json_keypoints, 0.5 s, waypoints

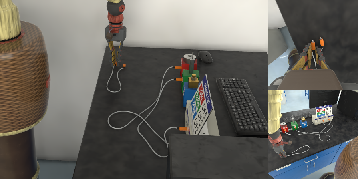R 433 457 33, 0 0 -100, 97 -26 0, 12. Base. Camera 544 -1491 964, -1 87 -48, 100 2 2
{"arm": {"points": [431.9, 456.7, 153.1, 416.9, 460.9, 33.1, 448.1, 452.6, 33.2]}, "base": [0.0, 0.0, 0.000]}

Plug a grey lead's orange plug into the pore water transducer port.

{"arm": {"points": [468.3, 387.7, 195.9, 452.3, 417.5, 80.3, 471.5, 411.0, 77.8]}}
